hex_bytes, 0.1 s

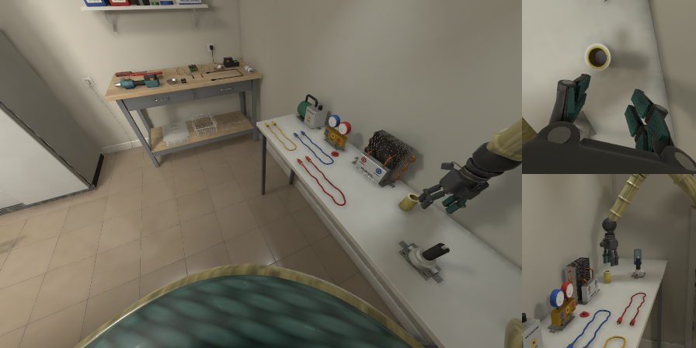R 650 541 368, 0 100 0, 97 0 -25, 70. Camera 1506, 0 72 69, 100 0 0

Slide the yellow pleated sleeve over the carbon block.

7FF8018008008008005FF
